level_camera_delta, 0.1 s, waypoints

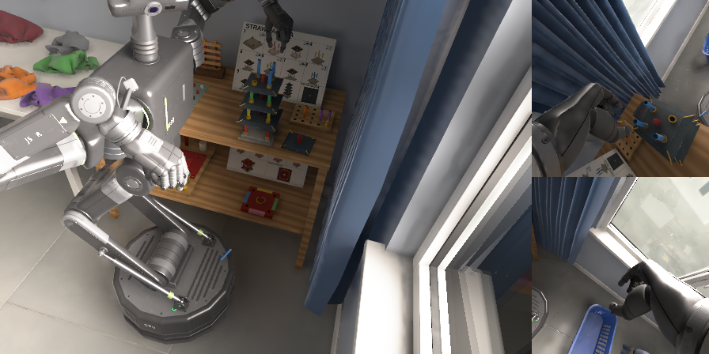R -159 596 572, 0 100 -1, 99 -1 -16, 23, tips 15 20 125, 15 73 125, 7 44 74, -10 40 66, -22 39 59. L 86 628 1291, 4 100 -3, -70 5 71, 23, tips 15 -20 125, 15 -73 126, 7 -44 74, -10 -40 66, -22 -39 60. Base. Camera 1757, 6 70 71, 100 -8 0

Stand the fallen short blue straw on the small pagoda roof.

R502499503501499500500t500499499i500500500m500500500r500500500l500500500 L501501502501500500501t500500500i500501500m500500500r500500500l500500500 B493481500
